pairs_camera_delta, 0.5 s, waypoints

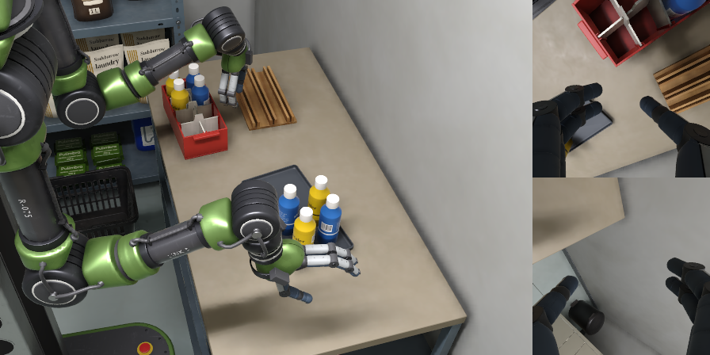R 108 184 1109, 76 41 50, 64 -57 -51, 100, tips 0 -59 146, 12 58 147, -12 58 147. L -78 -207 1562, -4 71 70, 33 -65 68, 42, tips 0 30 146, 12 -29 146, -12 -29 147. Base. Camera 1153, 3 -70 -71

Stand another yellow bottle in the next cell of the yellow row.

R: position x=+0 y=+0 z=+0 grip=+1 thumb thumb_x=+0 thumb_y=+0 thumb_z=+0 index index_x=+0 index_y=+0 index_z=+1 middle middle_x=+0 middle_y=+0 middle_z=+0 | L: position x=+126 y=+119 z=-102 rotation rx=+0.3 ry=+3.6 rz=+2.8 grip=+1 thumb thumb_x=+0 thumb_y=+0 thumb_z=+0 index index_x=+0 index_y=+0 index_z=+0 middle middle_x=+0 middle_y=-1 middle_z=+0 | base forward=+0 left=+0 turn_left=+0.0
